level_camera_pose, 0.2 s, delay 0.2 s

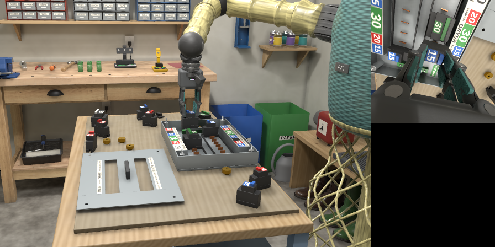R 21 390 1363, -1 100 0, -98 -1 -20, 33. Base. Camera 528, 1 31 95, 100 -2 0
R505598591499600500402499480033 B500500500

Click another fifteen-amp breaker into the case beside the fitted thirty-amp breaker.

R505608591499600500402499480023
